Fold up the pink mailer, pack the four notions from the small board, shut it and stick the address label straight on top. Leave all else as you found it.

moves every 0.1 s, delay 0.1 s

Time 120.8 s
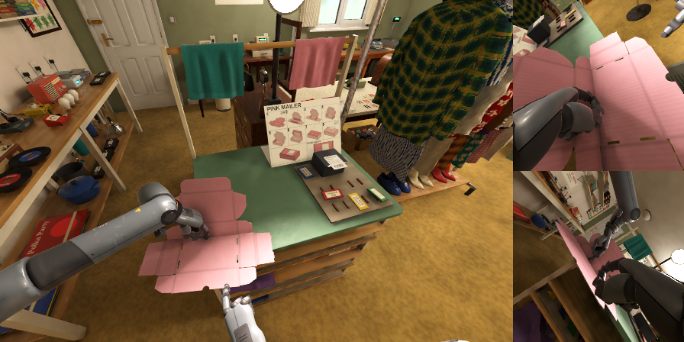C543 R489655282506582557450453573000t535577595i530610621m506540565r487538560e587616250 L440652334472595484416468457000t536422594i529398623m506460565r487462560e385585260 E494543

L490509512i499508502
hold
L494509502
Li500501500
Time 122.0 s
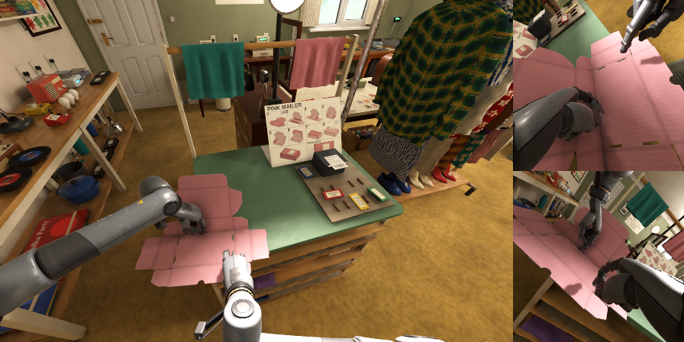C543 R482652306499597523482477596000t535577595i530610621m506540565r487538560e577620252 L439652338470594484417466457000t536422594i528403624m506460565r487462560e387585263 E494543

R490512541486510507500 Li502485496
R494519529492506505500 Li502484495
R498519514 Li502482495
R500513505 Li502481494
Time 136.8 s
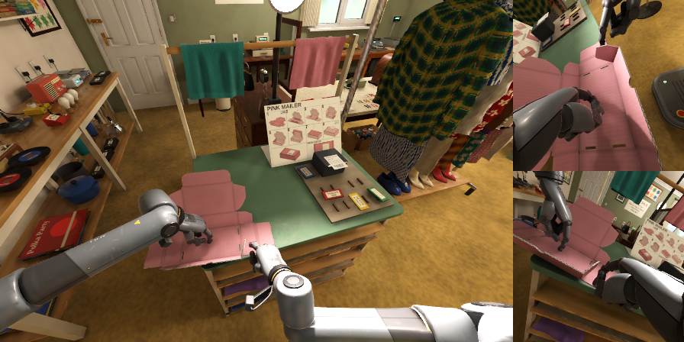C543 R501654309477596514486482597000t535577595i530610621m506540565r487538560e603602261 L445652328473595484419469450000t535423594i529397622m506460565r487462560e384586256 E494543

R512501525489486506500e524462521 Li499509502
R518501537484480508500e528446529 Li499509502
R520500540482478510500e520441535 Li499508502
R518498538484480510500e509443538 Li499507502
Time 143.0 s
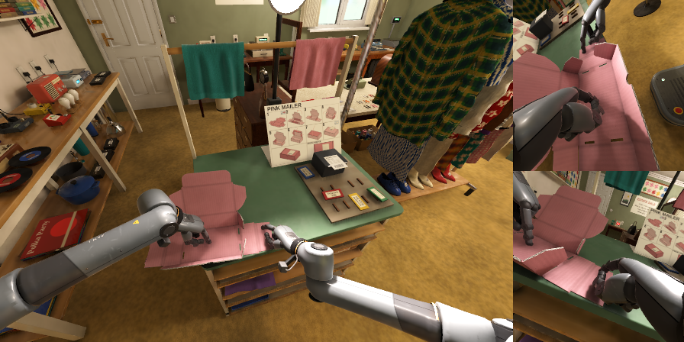C543 R513664331462592510478480596000t535577595i530612620m506540565r487538560e607600254 L443652328472594483420467450000t535423594i529390622m506460565r487462560e384585256 E494543

R501508501 Li501494496
R501508498i499494503 Li501494496
R502509494 Li501494495
R503508491i499492503
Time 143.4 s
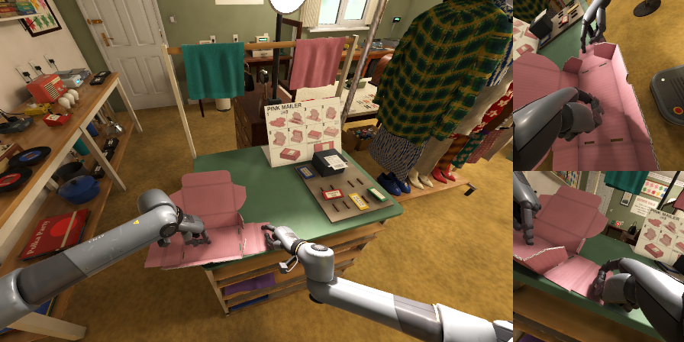C543 R513664330462592510478480596000t535577595i530614619m506540565r487538560e607600253 L443652328472594483420467450000t535423594i529391622m506460565r487462560e384585256 E494543

R503508488i499490504 Li501494494
R503507486 Li501495495
R503507486i499488505 Li501492495
R502508488i499487506 Li500496498
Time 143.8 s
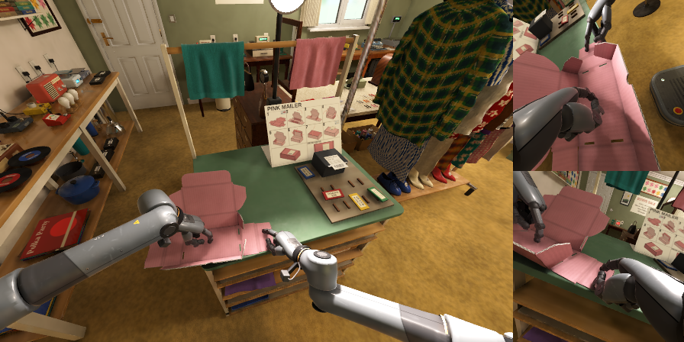C543 R514664325462592510478481596000t535577595i530619617m506540565r487538560e608600249 L443653327472594482420467450000t535423594i530389617m506460565r487462560e384585256 E494543

R501508491i498486506 Li500496500
R501507494i498482507 L499510499i500497501
Ri498480508 L499511499
Ri498478508 Li500497500
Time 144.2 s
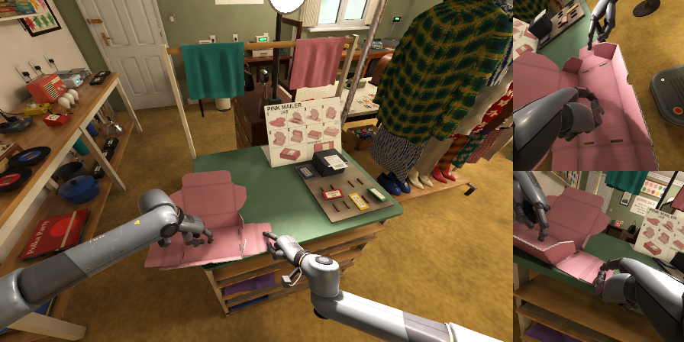C543 R514665322462592510478481596000t535577595i531620616m506540565r487538560e609600246 L443653328472594483420467450000t535423594i530390618m506460565r487462560e384585256 E494543

Ri498477508 Li500496500
R500508497i498476508
R500509495497501499500i497475508 L498510498497501505500i501492498
R500510492497502499500i497473508 L499509498496502505500i501494499
R499511489497503498500i497472508 L500509498496503505500i500497500
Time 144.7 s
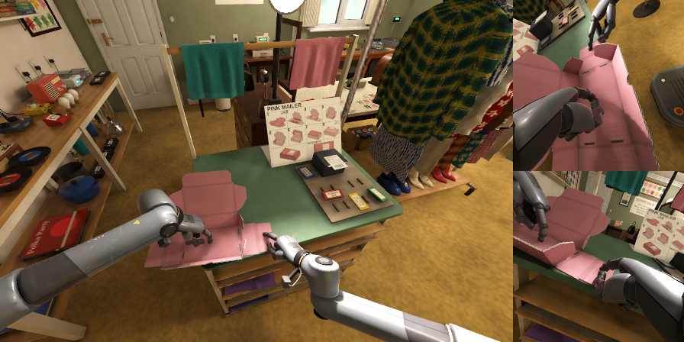C543 R514665322462592511479480596000t535577595i530618617m506540565r487538560e608601245 L443652328472594483419467451000t535423594i530390619m506460565r487462560e384585256 E494543

R499512488496503498500i497471508 L501509498497503504500i500496499
R500512486496503498500 L501509498497504504500i500498500
R500513485496504498500 L501509497497505504500
R499514485495504498500i497471507 L501508497497505504500
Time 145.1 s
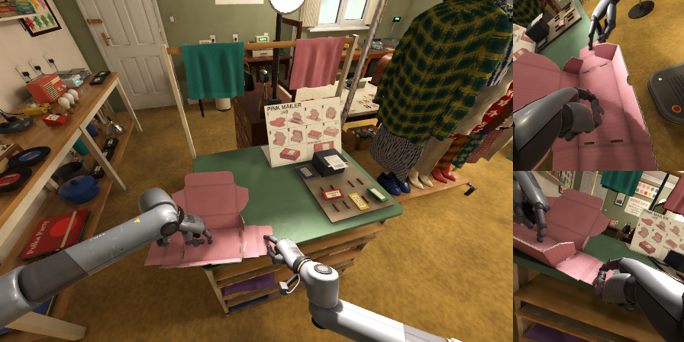C543 R514665319463592514484479596000t535577595i530616618m506540565r487538560e607603240 L444652328471594484417466455000t535423594i530390620m506460565r487462560e384585257 E494543

R499514486495503498500i497470507 L501509496497504504500
R499514487495502498500i497469507 L501509496497503504500i500497499
R500514489 L501509496497503504500i500496499
R500514492494500498500i497468508 L500509497
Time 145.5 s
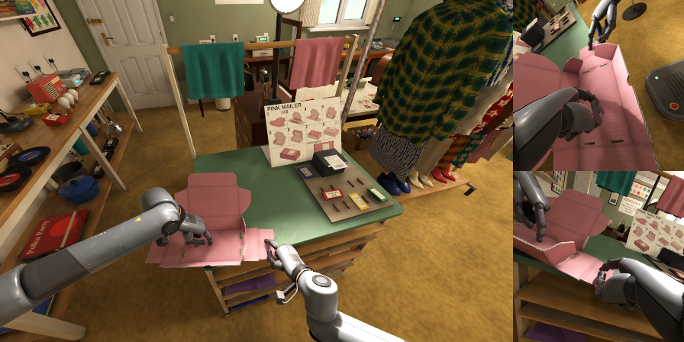C543 R513665315463591517490478597000t535577595i530616617m506540565r487538560e604604234 L444652327469594485415466459000t535423594i529391621m506460565r487462560e384585257 E494543

Ri497467508 Li501495498
Ri497466508 L500509497
Ri496465508
Ri496464508
L500510497i501495497
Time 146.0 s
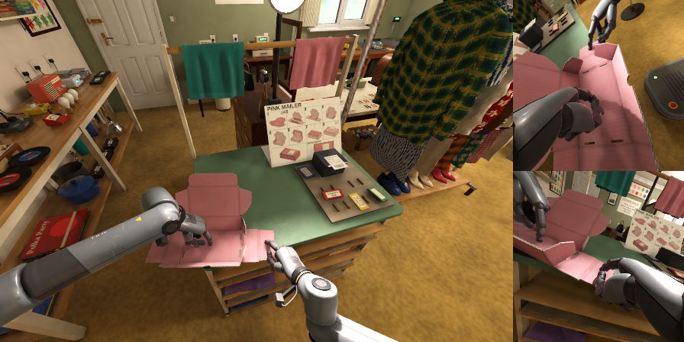C543 R513665314464591518491477597000t535577595i530616617m506540565r487538560e604605233 L444652327469594486415466460000t535423594i529390621m506460565r487462560e384585258 E494543

L500511497i501494497
Li501495497
L500511497
hold
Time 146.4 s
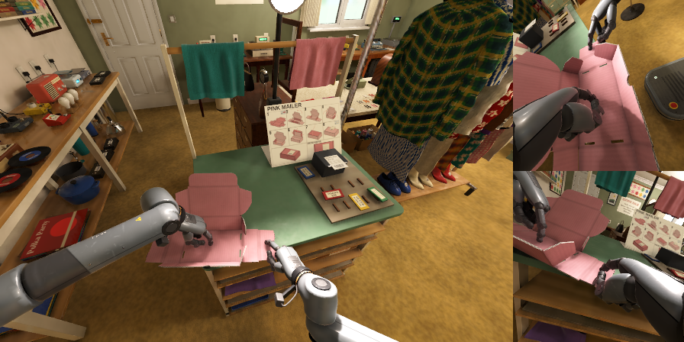C543 R513665315464591518491477597000t535577595i530616618m506540565r487538560e604605233 L444652327469594486415466460000t535423594i529390620m506460565r487462560e384585258 E494543

L500511497
Li501494498
hold
Li501494499
hold
R500510495
R500501495
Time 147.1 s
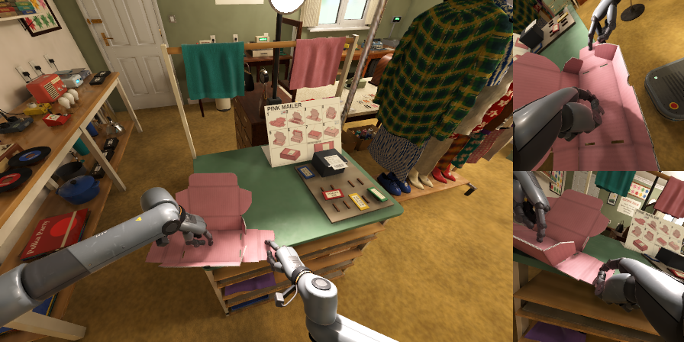C543 R513665315464591518491477597000t535577595i530616618m506540565r487538560e604605233 L444652328469594486415466460000t535423594i529391621m506460565r487462560e384585258 E494543

R499492496 L499512497
R500488498i497468505 Li501493497
R501489498497500501500i498479502
R506497491502501508500i499492501e504492478 Li501493497
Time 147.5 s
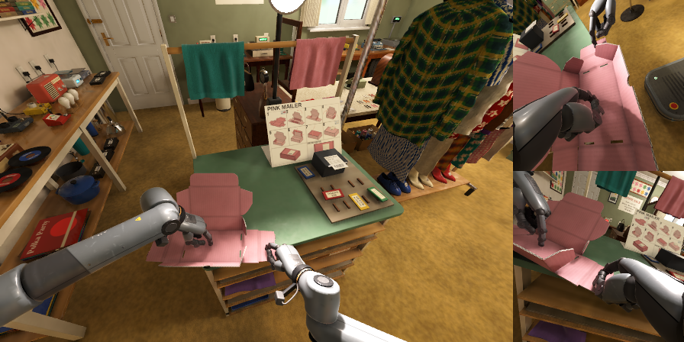C543 R513660313464592515491480598000t535577595i527589625m506540565r487538560e607603235 L444652328470594486414467460000t535423594i529391621m506460565r487462560e384585258 E494543

R510504483507501514500i502516498
R509508479509501515500i502524496
R505506484507501513500e444509417
R507510487503501508500i501513496e421509421
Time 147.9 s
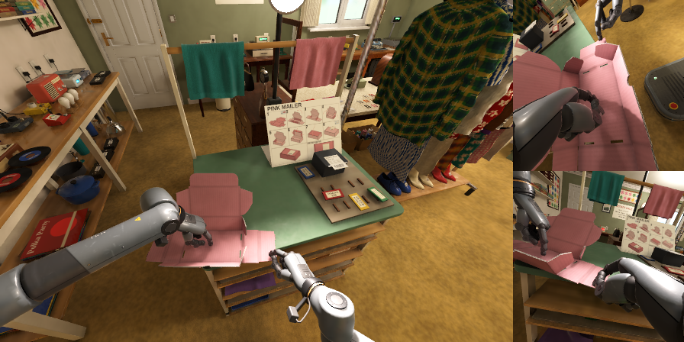C543 R515659307450583524496471596000t535576595i528596624m506540565r487538560e602601215 L444652327470594486414467461000t535423594i529390621m506460565r487462560e384585258 E494543

R508512490501501505500i501506498e404505435 Li501492496
R509511489502501505500e400499454
R508509490503501506500e428495476
R507507491503501507500e459494490 Li501493497
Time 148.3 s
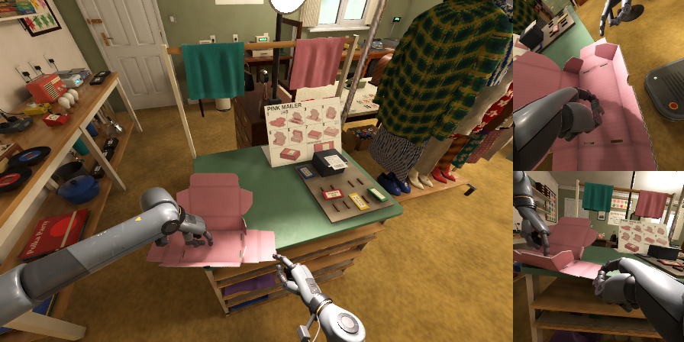C543 R518662302442576528501466594000t535577595i529610621m506540565r487538560e565603188 L444652327470594486414467461000t535423594i530390620m506460565r487462560e384585258 E494543

R505505493503501507500e478496496
R505506492503501507500e486497497
R505506490504501508500e491498498 Li501494497
R506506490504501507500e495498498
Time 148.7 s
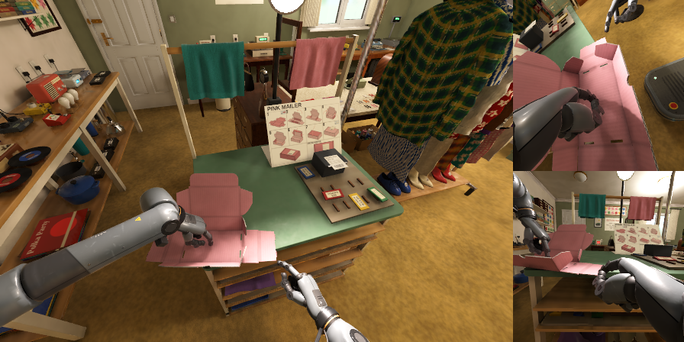C543 R520664298435568533506461592000t535577595i530610621m506540565r487538560e552601185 L444652327470594486414467461000t535423594i530390620m506460565r487462560e384585258 E494543

R504504495502501504500e498499499
R501502500 Li501493498
R499501502500500501500
Li501493498
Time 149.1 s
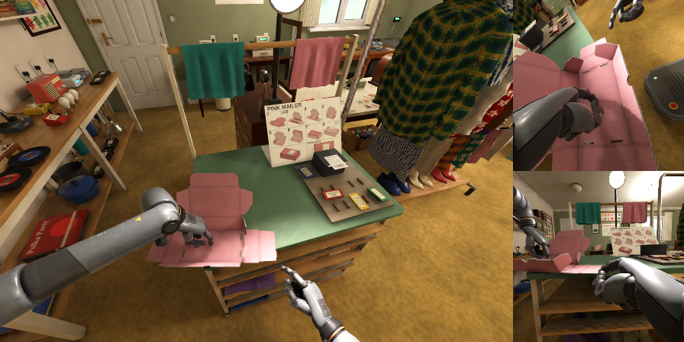C543 R522665294431562537510458590000t535577595i530610621m506540565r487538560e550600184 L444652327470594486414467461000t535423594i530390620m506460565r487462560e384585258 E494543

R500501502 Li501494498
R499506502500500500500
R496521505503501500500e497510511 Li501494497
R492531509505502501500e496516518 Li501492496
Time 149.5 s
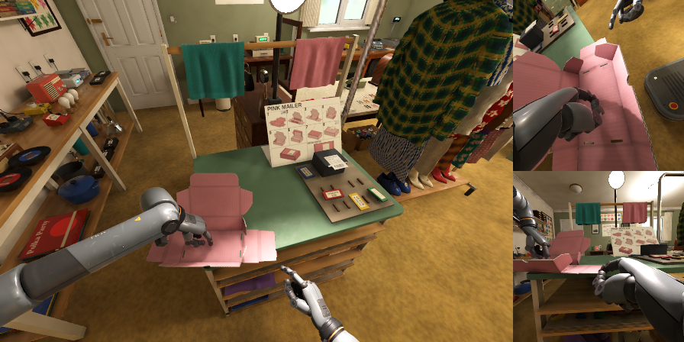C543 R521666295431562537510457590000t535577595i530610621m506540565r487538560e550601185 L444652327470594486414467461000t535423594i529390621m506460565r487462560e384585258 E494543

R487527514e498517519
R484517518e502514516 Li501493497
R484506520e505511513
R487498518e507507509
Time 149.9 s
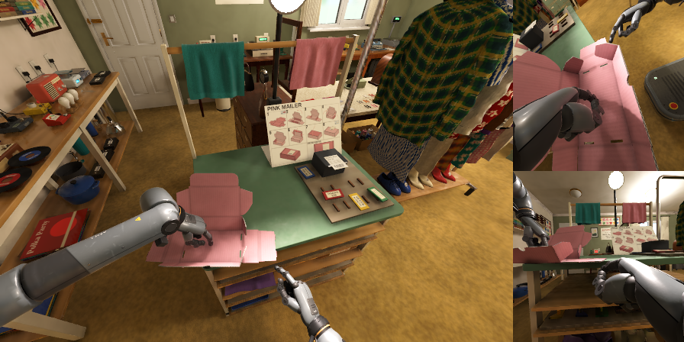C543 R516676300430559541512453587000t535577595i530610621m506540565r487538560e549608192 L444652327470594486414467461000t535423594i530390620m506460565r487462560e384585258 E494543

R493492512e510502502
R499484506e514496495
R501473501e516491488
R499464501499499498500e522488486
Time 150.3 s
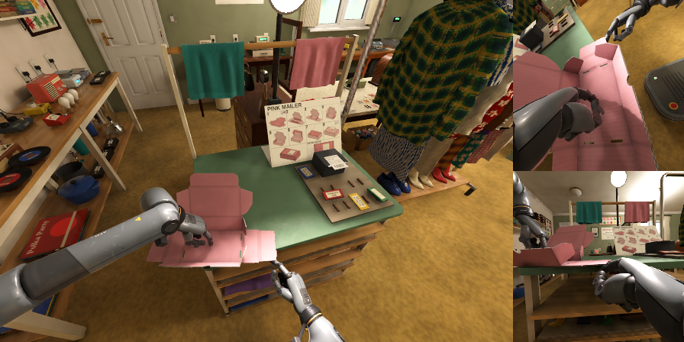C543 R513673305431559541512453588000t535577595i530610621m506540565r487538560e554609194 L444652327470594486414467461000t535423594i530390620m506460565r487462560e384585258 E494543

R494458503495495494500e543489493 Li501494497
R490455505491491491500
R484457507490490490500
R479462510490490489500e592497570 Li501495499
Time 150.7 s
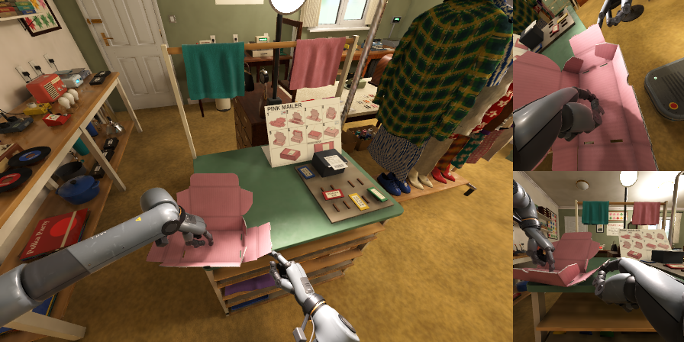C543 R511656305433568531502460591000t535577595i529609621m506540565r487538560e574605192 L445652328470594486414467461000t535423594i530389620m506460565r487462560e385585258 E494543

R473468512489489488500e573498591 Li500495499
R466474512487488487500i500502499e541503599
R461481512486489484500e509510597 Li501493497
R460489513486491481500e483517593
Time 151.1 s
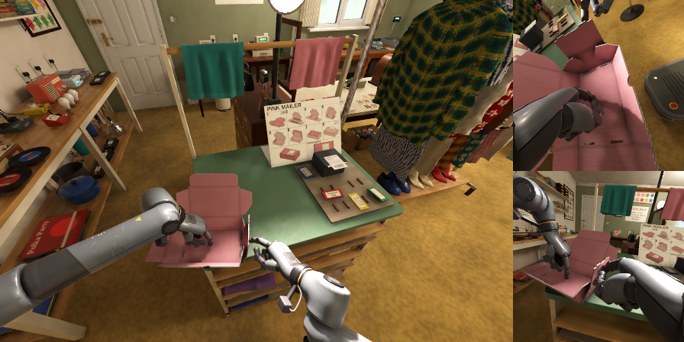C543 R499642308443581509482477595000t535577595i529609621m506540565r487538560e602605227 L444652327469594486414466461000t535423594i529391621m506460565r487462560e384585258 E494543

R465495514486493480500e466516583
R472500514486495479500 Li501493497
R480503513486495478500
R487507512486495479500
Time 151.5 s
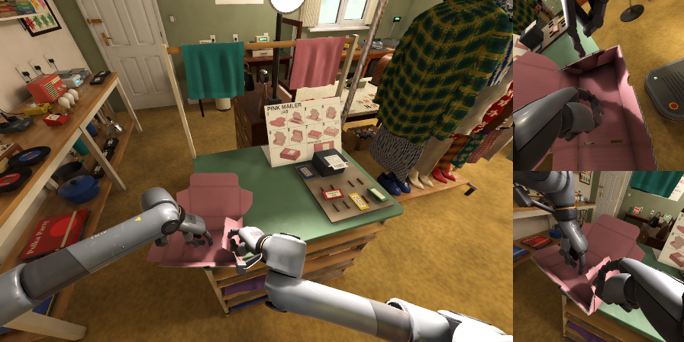C543 R485639312469594486469504595000t535577595i530610620m506540565r487538560e591611262 L444652327470594486414467461000t535423594i529390621m506460565r487462560e384585258 E494543

R492507510488496483500
hold
R505498505498500497500i500501500
R515485506i500501500
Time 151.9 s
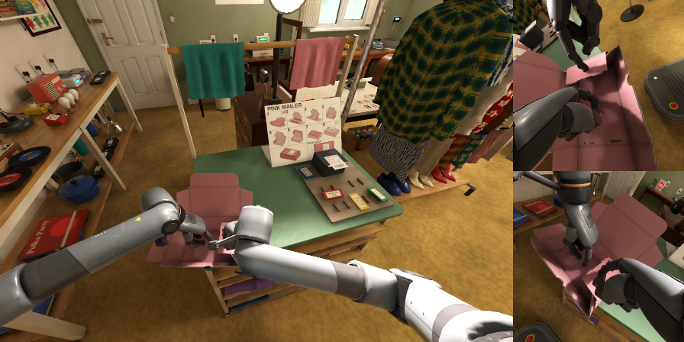C543 R482640314492595471467525591000t535577595i530610620m506540565r487538560e579610278 L444652327470594486414467461000t535423594i530390621m506460565r487462560e384585258 E494543

R523479508
R527484506
R528491504
R528494503i500499500e524491491
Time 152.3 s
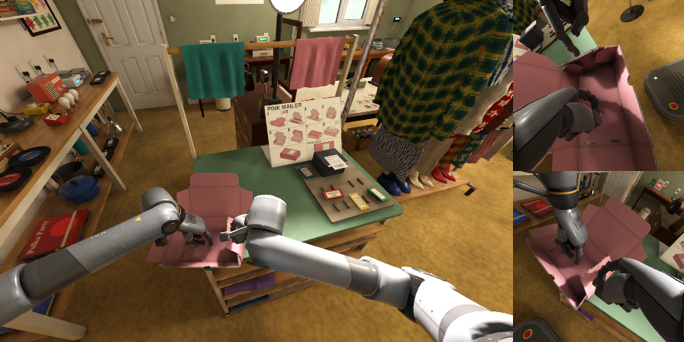C543 R491633315492595471467525591000t535577595i530611620m506540565r487538560e584608277 L444652327470594486414467461000t535423594i530390621m506460565r487462560e384585258 E494543

R529495502
R531495503
R531496502
R532497502
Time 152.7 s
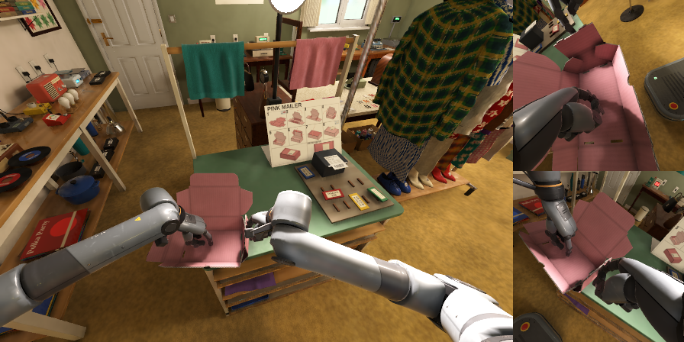C543 R503630315492595471467525591000t535577595i529610621m506540565r487538560e595604271 L444652327470594486414467461000t535423594i530390621m506460565r487462560e384585258 E494543

R526498502
R513499502 Li501494497
hold
hold
